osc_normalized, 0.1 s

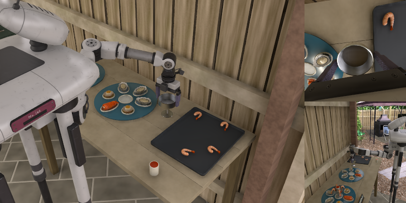R 744 -112 93, 0 0 -100, 0 -100 0, 108. Base. Camera -340 -847 1051, 64 49 -60, 61 -79 0

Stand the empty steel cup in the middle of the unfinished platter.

[-0.001, 0.003, -0.004, 0.000, 0.000, 0.000, -0.91, 0.000, 0.000, 0.000]
